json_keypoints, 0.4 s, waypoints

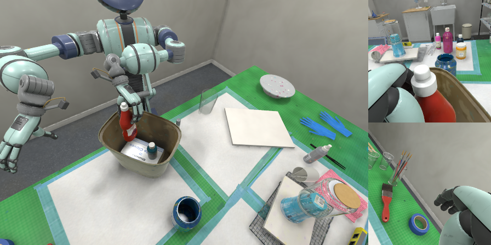R 665 -454 1120, 11 -12 -99, 70 -69 16, 96, tips 15 -25 115, 21 119 116, 4 120 117, -12 120 114. L 618 -147 1115, 32 -31 -90, -76 -64 -5, 41, tips 15 -17 124, 21 -73 125, 3 -73 125, -13 -69 122. Camera 1086 -181 1661, -52 35 -78, 43 89 11
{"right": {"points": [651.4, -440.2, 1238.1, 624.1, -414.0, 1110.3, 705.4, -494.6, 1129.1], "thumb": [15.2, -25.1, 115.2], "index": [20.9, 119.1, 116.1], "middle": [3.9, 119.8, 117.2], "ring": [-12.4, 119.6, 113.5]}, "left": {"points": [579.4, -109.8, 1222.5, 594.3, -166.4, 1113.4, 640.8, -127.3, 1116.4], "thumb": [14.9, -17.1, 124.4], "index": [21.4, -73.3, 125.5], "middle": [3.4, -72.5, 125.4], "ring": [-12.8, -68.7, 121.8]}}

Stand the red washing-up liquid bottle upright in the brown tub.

{"right": {"points": [651.1, -439.6, 1238.5, 624.0, -413.6, 1110.7, 705.0, -493.9, 1129.5], "thumb": [15.3, -25.3, 115.1], "index": [21.0, 119.1, 116.1], "middle": [4.0, 120.1, 116.8], "ring": [-12.3, 119.6, 113.5]}, "left": {"points": [578.2, -112.4, 1143.0, 598.7, -164.8, 1034.4, 634.1, -134.9, 1036.6], "thumb": [16.6, -39.4, 119.5], "index": [21.0, -61.4, 122.7], "middle": [3.8, -65.0, 123.3], "ring": [-12.5, -65.4, 120.9]}}
